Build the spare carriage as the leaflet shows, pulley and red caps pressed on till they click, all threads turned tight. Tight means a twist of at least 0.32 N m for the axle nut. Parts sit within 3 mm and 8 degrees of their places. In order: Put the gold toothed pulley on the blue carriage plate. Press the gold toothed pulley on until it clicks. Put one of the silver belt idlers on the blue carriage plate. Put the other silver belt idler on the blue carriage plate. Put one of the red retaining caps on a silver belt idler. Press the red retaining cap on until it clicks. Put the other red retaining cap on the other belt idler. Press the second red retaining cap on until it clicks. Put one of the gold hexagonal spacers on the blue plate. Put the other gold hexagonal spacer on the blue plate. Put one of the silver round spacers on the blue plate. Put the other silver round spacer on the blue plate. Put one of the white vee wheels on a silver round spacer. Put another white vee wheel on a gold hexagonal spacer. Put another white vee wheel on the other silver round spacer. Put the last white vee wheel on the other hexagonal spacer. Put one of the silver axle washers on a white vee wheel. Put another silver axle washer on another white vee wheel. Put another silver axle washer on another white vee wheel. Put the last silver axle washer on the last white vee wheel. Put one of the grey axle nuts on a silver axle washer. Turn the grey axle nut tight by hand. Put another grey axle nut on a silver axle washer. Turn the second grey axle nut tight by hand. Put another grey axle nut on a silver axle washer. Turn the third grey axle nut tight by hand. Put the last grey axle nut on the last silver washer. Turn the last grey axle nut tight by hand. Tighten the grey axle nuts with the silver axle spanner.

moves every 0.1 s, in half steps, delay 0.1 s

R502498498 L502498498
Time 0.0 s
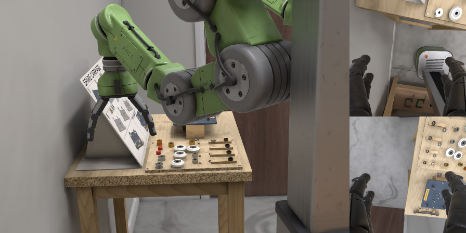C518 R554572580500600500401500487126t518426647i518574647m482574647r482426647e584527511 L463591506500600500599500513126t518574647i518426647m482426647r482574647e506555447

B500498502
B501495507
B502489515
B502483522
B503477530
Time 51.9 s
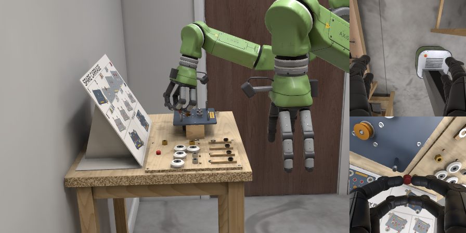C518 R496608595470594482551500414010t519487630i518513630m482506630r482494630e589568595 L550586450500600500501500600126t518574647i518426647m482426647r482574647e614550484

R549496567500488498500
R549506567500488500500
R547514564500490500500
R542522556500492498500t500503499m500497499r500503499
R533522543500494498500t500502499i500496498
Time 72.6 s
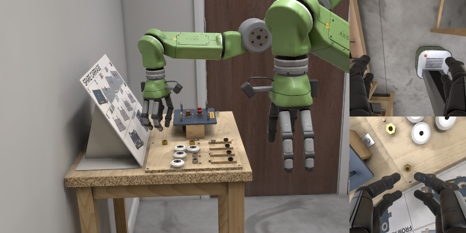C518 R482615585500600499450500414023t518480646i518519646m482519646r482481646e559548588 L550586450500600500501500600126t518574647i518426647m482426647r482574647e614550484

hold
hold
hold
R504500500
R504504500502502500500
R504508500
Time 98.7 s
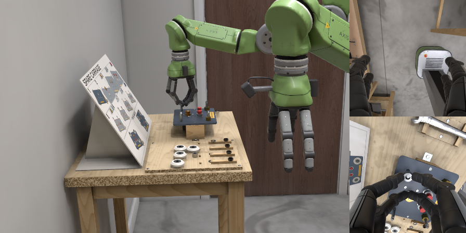C518 R502609628500600500595500531010t518488647i518514646m482506644r482494644e576553606 L550586450500600500501500600126t518574647i518426647m482426647r482574647e614550484

R504510500
R502510500
R502510500
R502510500
R502510500
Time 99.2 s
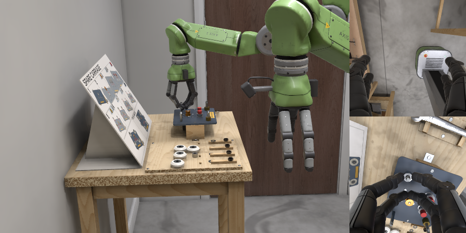C518 R502612628500600500595500531010t518488647i518514646m482506644r482494644e576554606 L550586450500600500501500600126t518574647i518426647m482426647r482574647e614550484

R502510500
R502510500
R502510500
hold
hold
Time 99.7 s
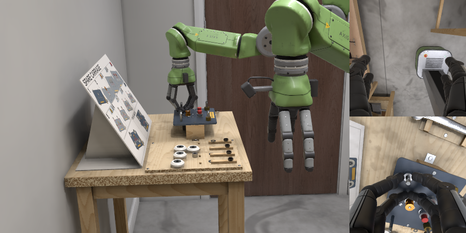C518 R502615628500600500595500531010t518488647i518514646m482506644r482494644e576555606 L550586450500600500501500600126t518574647i518426647m482426647r482574647e614550484

hold
R502500500500502500500t500505498i500493498m500498499r500502499
R502500500500504500500t500499500i500499500m500499500r500501500
Ri500501500m500501500r500499500
R502498500t500498500i500502500m500502500r500498500
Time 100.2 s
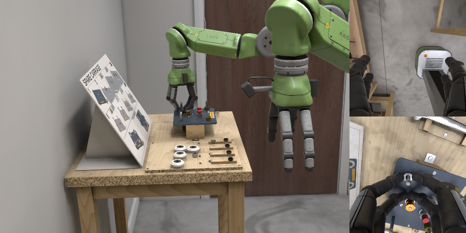C518 R502615628500600501595500530012t518487647i518515647m482507644r482493644e576555606 L550586450500600500501500600126t518574647i518426647m482426647r482574647e614550484

R502488498498502500500t500498500i500502500m500503500r500497500
R501476492498506500500t500497500i500503500m500503500r500497500
R501462472494522501500t500495500i500504500m500507501r500493501
R501452448490542499500i500503500m500508502r500492502
R498454426486566499500m500508502r500493502
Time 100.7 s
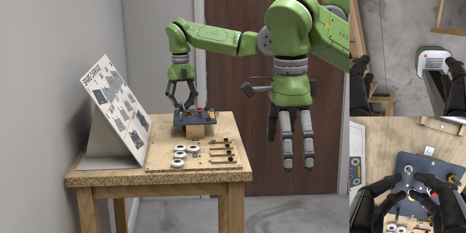C518 R502610624500600497598501519021t518482647i518519647m482512645r482488645e576555605 L550586450500600500501500600126t518574647i518426647m482426647r482574647e614550484

R498466408482582500500r500495502
R500480400478590504500r500497501
R500490400479590506500
R502498403481590510500
R504502403483592514500r500499500
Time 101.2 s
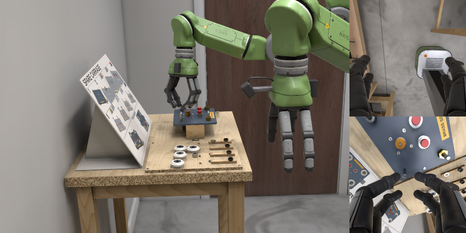C518 R501603600489598485584501446023t518480647i518520647m482518646r482481647e581560598 L550586450500600500501500600126t518574647i518426647m482426647r482574647e614550484

R508512405486592516500
R510522402486592518500
R510532404490592519500
R512538402494592521500
R514542404498590522500
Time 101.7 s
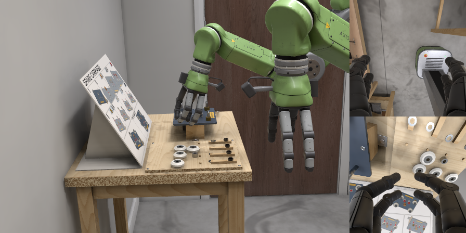C518 R503609574464593495516501401023t518480647i518520647m482519646r482481647e597574587 L550586450500600500501500600126t518574647i518426647m482426647r482574647e614550484

R515544408500586522500
R512542426502568516500
R509536447501548512500
R505528473501526506500
R503518492498510502500
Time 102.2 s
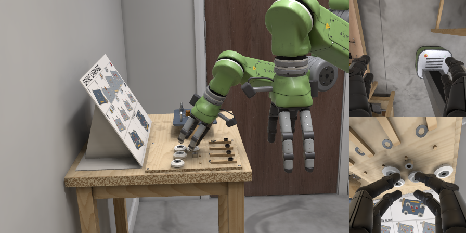C518 R505619555455587522457500410023t518480647i518520647m482519646r482481647e602578577 L550586450500600500501500600126t518574647i518426647m482426647r482574647e614550484

R502508502
hold
R502498502500500500500
hold
hold
